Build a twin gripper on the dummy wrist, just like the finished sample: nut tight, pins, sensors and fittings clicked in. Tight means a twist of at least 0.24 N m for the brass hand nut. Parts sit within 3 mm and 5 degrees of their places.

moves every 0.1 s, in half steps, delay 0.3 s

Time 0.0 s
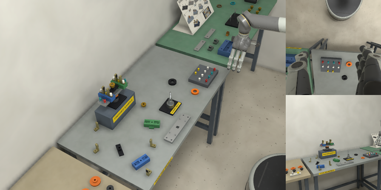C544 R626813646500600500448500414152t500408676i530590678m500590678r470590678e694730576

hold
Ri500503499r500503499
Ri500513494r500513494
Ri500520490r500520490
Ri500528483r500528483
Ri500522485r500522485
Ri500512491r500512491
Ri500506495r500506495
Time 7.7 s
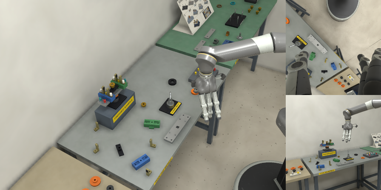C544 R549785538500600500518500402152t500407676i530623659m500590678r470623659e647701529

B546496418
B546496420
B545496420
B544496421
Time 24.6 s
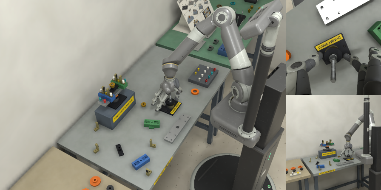C544 R518857609500600499412500453067t500454676i530617664m500544678r470610668e587717613

R499470506t500502500i500503498m500496499
R499466517t500508499i500497503m500488498r500501499
R506464540t500504500i500501500m500495500r500502498
R518464567t500500501m500502501r500503497
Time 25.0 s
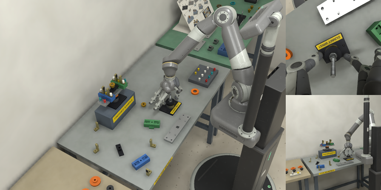C544 R518853609500600499412500453065t500454676i530624657m500543678r470622660e589715611

R541474586t500498501i500502498r500505496
R565490595e560496513
R585504590502502501500r500503497e562498512
R598516580i500503497
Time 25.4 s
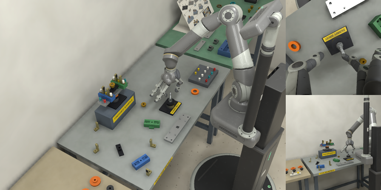C544 R523846622500600499412499453060t500457676i530623659m500540678r470622660e597713611

R602528561
R601538543
R588542524
R571542503503500499500
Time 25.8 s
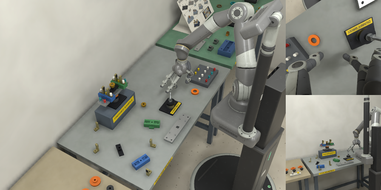C544 R544849640499600499411499454061t500457676i530623659m500541678r470625657e611712613

R547534492
R527522488
R512510492
R506504496
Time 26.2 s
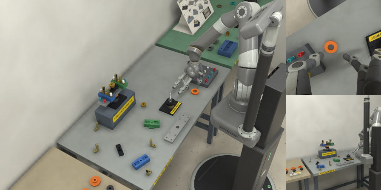C544 R559858642499600500411499453061t500457676i530622659m500541678r470625657e616713614

hold
hold
hold
hold
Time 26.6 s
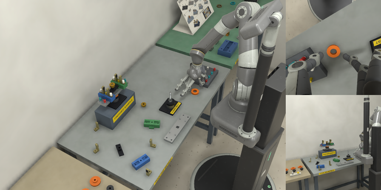C544 R561860641500600500411500454061t500457676i530622659m500541678r470625657e616713614

hold
R500508500
R500516500
R498526499
R500532500t500504500i500502498m500496500
R500526500t500505500m500495500
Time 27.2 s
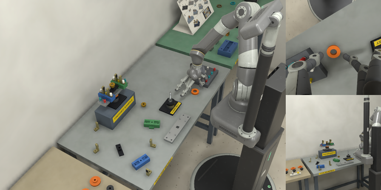C544 R561862641500600500411500454061t500457676i530622659m500541678r470625657e616714615

R500516500t500505500m500495500
R500508500t500506500m500495500
Rt500506500m500495500
Rt500506500m500495500
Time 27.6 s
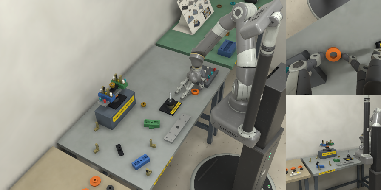C544 R561867641500600500411500454055t500460676i530622660m500538678r470625657e613716618

Rt500502500m500499500
Rt500505499i500502498m500491498r500498502
Rt500511497i500498501m500483495r500493506
Rt500515496i500494504m500476493
Ri500493505m500478493r500492506
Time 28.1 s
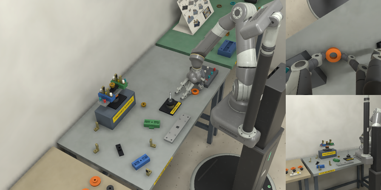C544 R561867641500600500411500454047t500464676i530621660m500534678r470625657e613716619

R501498498t500517495i500495504m500477493r500492506
R499488497i500498501m500476493r500492506
R496472498r500492505
R492446494i500499500r500492505e524476467
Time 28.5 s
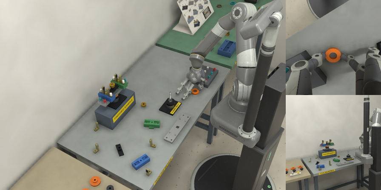C544 R561867641500600500411500454044t500465676i530609670m500532678r470615664e613716619

R485422489i500495503r500492505
R471404476i500493504r500492505
R454396466i500493504r500492505
R439402455
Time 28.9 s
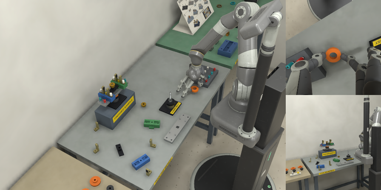C544 R559856639500600501411500454044t500465676i530607670m500532678r470606671e617711611

R428414446i500496502r500497501
R418428438
R410444432e472494483
R406464430i500498501r500497501
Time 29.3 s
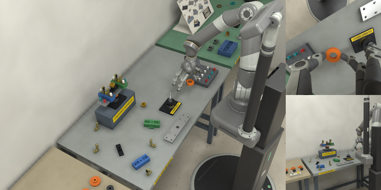C544 R547835630500600501411500454044t500465676i530600674m500532678r470598676e614702594

R411486434
R425506443
R445520456
R469524475
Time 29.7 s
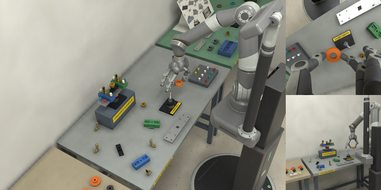C544 R527826615500600501411500454044t500465676i530598675m500532678r470596676e606702593

R485522489
R495512496
hold
hold
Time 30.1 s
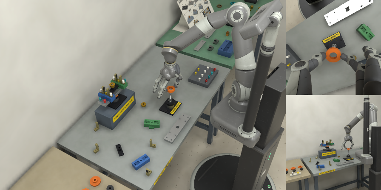C544 R519830609500600500411500454044t500465676i530598675m500532678r470595676e600705598

hold
R499500502
hold
R500500500
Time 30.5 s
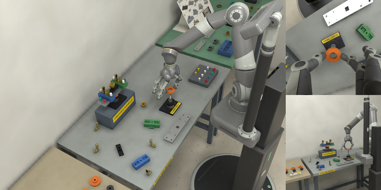C544 R519831609500600500411500454044t500465676i530598675m500532678r470595676e599706599

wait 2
R500504500
R500510500
R500514500
R500516500
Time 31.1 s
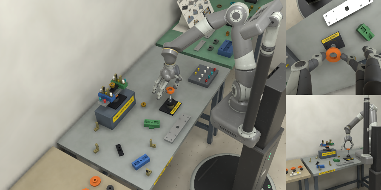C544 R518832609500600500411500454044t500465676i530598675m500532678r470595676e599706599

R500522500
R500530500
R500536500
R500536500
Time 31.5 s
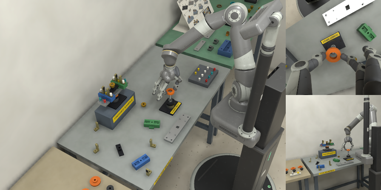C544 R518836609500600500411500454044t500465676i530598675m500532678r470595676e597707602

R500536500
R502534501
R501528498
R500524500e489512515
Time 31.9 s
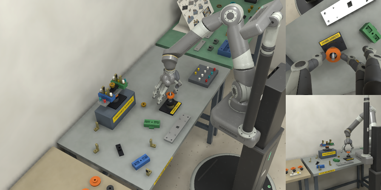C544 R518844609500600500411500454044t500465676i530598675m500532678r470595676e593710606

R500522500e489512515
R502520501e489510510
R500516500e490508507
R500514500e491508505
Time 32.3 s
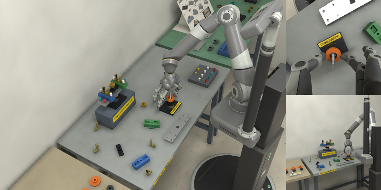C544 R518850609500600500411500454044t500465676i530598675m500532678r470595676e590713610

R500510500e494506504
R500508500e497504503
R500506500e497504503
Re497502501
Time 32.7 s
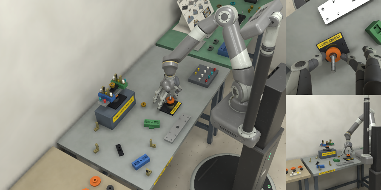C544 R518853609500600500411500454044t500465676i530598675m500532678r470595676e589715611

hold
R500502500
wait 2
R500500500t500508498m500487497
Rt500499500m500499500
R500500500t500498500m500501500
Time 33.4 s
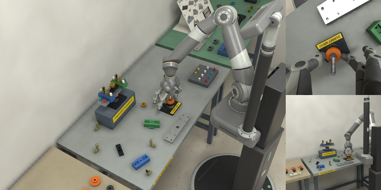C544 R518854609500600500411500454046t500464676i530598675m500534678r470595676e588715611

Rt500497500m500502500
R500500500501500498500t500497500m500503500
Rt500493500i500508496m500507500r500509496
Rt500494500i500516491r500519490
Rt500496500i500516490m500504500r500523486
R500498500i500512492r500518487
R500486500
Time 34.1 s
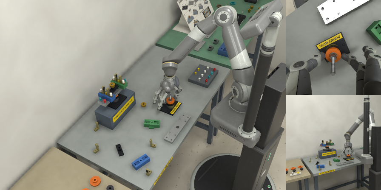C544 R518854609501600501411501454056t500460676i530602674m500538678r470599674e588715611

R501474498500498500500t500497500i500506495m500503500r500507494
R502466495500494500500i500505496r500505496
R504464486500486500500i500505496
R507466470500468500500i500505496
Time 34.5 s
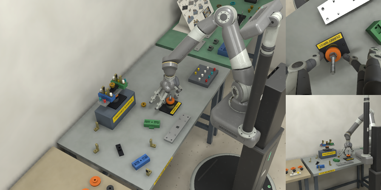C544 R518852609500600501412501453060t500457676i530615665m500541678r470620660e590713610

R509474454500452500500i500505496
R511484446500440500500i500505495e515494496
R511494441498434499500i500505496
R512502444498430499500i500505496
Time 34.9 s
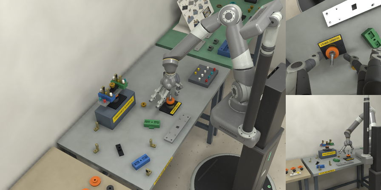C544 R519844604500600501422500438065t500455676i530620662m500543678r470625657e594709605

R510506448500430500500i500503497
R510508448500430500500i500503497
R509512449498428499500
R508514451498428499500i500501499
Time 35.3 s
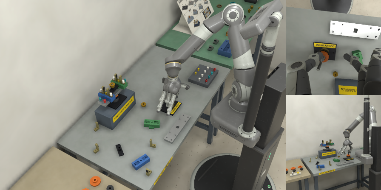C544 R522843591500600501463500407065t500455676i530623659m500543678r470625657e595710606

R511518450500430500500
R511520450500430500500
R509524449500430500500e471524522
R508528451500432500500
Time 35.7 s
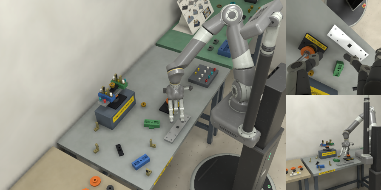C544 R523846582500600500511500401065t500455676i530625657m500543678r470625657e593712608

R509532454498438499500
R509534460498450499500
R504534471500462500500
R504526482500474500500
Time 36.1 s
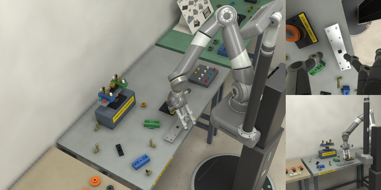C544 R526852569500600500566500425065t500455676i530624657m500543678r470625657e584717613

R502518490500486500500
hold
hold
hold
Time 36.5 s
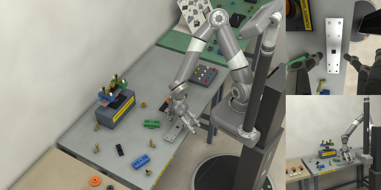C544 R527859563500600500583500445065t500455676i530624657m500543678r470625657e577721613

hold
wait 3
R500508500
R500518500
R499528502
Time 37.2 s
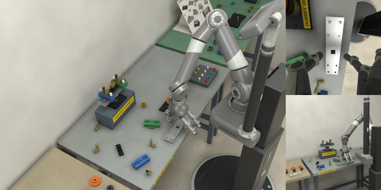C544 R527859563500600500584500445065t500455676i530624657m500543678r470625657e577721613

R499532502t500504500m500496500
R500528500t500505500m500495500
R500518500m500495500
R500508500t500505500m500495500
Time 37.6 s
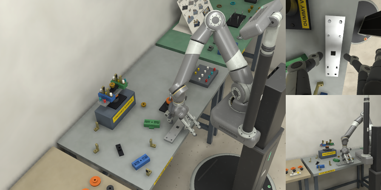C544 R527864564500600500584500445065t500455676i530624657m500543678r470625657e573724613

Rt500505500m500495500
Rt500505500m500495500
Rm500494499
Rt500513497i500495505m500479494r500497503
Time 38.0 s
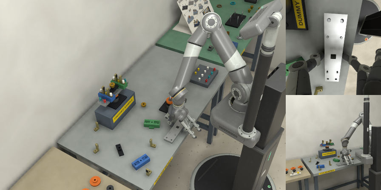C544 R527867564500600500584500445055t500460676i530624657m500538678r470625657e570725614

Rt500522493i500493506m500466488r500493506
Rt500525492i500493506m500462486r500491507
Rt500526492i500492506m500461486r500492506
R500496500i500492506r500492506
R500486500t500526492i500492506m500460485r500492505
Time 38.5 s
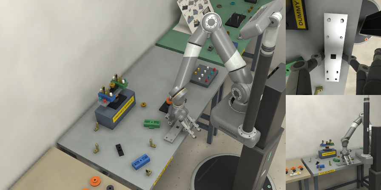C544 R527867564500600500584500445050t500462675i530620661m500535678r470620661e570725613

R500472500500502500500i500492505r500492505
R501458503500516500500i500492505r500492505
R499446506500532500500i500493504r500492505e544472495
R497438512500550500500i500493504r500492505
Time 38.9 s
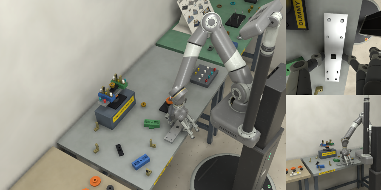C544 R526866564500600500584500445049t500463675i530611668m500535678r470610669e573724613

R497438516500562500500
R498442519500568500500i500495502
R496446520500572500500
R494450524500572500500i500497501
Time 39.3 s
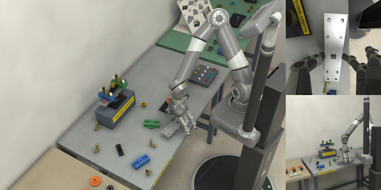C544 R526854566500600500564500423049t500463675i530602673m500535678r470600674e584716610

R495454526500572500500i500496502
R495458526498572499500
R494460528498572499500e532482473
R494462532500572500500
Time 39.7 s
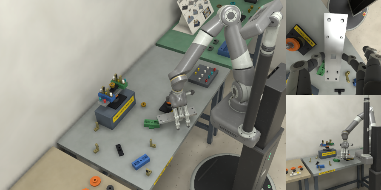C544 R525843570500600500514500401049t500463675i530597675m500535678r470599675e594708603

R494464534501574498500
R494466534501574498500
R493470536500572500500
R493472541500572500500
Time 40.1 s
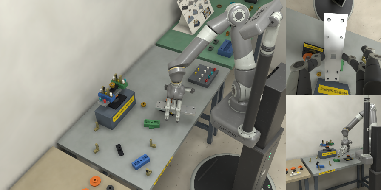C544 R524834577500600500458500409049t500463675i530594677m500535678r470599675e600704595

R494476543500572500500
R491478544500572500500
R491482544500572500500
R490486548502570501500
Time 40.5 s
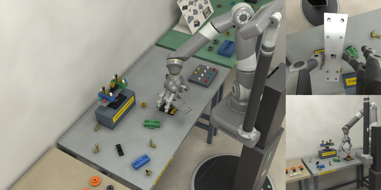C544 R523828585500600500415500447049t500463675i530594677m500535678r470599675e602701587

R490490552500570500500
R489496554500568500500
R491506555500564500500
R493516545500552500500e486514536
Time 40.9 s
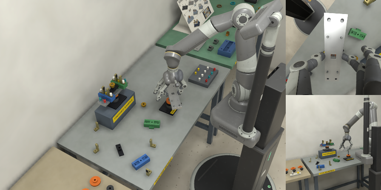C544 R521826594500600500400500493049t500463675i530594677m500535678r470599675e602700584

R494520534502540501500
R497520523502526501500
R499514508502514501500
hold
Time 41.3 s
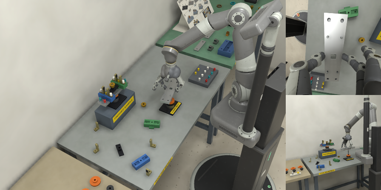C544 R519828607500600499410501544049t500463675i530594677m500535678r470599675e598703592

R500498500
hold
R500496500500500500500
hold
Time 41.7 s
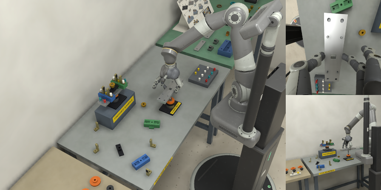C544 R518831609500600500415500553049t500463675i530594677m500535678r470599675e597704594

hold
hold
R501500498
R501502498501500503500
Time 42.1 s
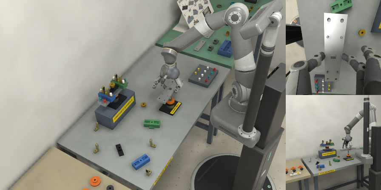C544 R518831609500600500415500553049t500463675i530594677m500535678r470599675e597704594

R500506500
R502508501
R500514500
R500518500
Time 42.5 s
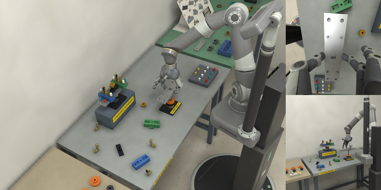C544 R518832609499600500415499553049t500463675i530594677m500535678r470599675e597704594

R501522498
R502526501
R500528500
R500528500
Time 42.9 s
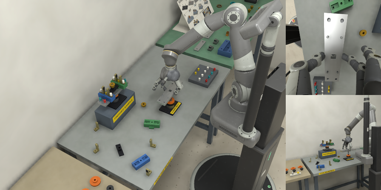C544 R518836609499600500415499553049t500463675i530594677m500535678r470599675e595705596

R501524498
R503518499
R502512501
R500508500
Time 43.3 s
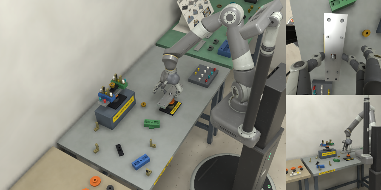C544 R518843609499600500415499553049t500463675i530594677m500535678r470599675e591708600

R500506500
R500506500
R500506500
R500506500
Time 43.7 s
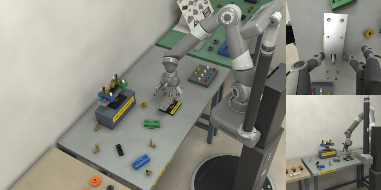C544 R518847609499600500415499553049t500463675i530594677m500535678r470599675e590709602

R500504500
R500504500
R500504500
R500504500
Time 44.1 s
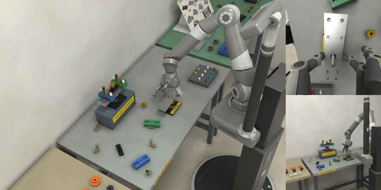C544 R518849609499600500415499553049t500463675i530594677m500535678r470599675e589710603

R500504500
hold
hold
R500498500
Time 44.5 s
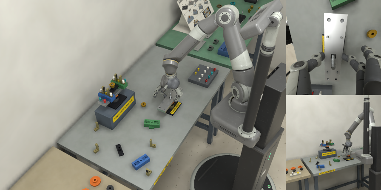C544 R518850609499600500415499553049t500463675i530594677m500535678r470599675e588710603

hold
hold
Rt500520494m500469490
Rt500507499m500489498
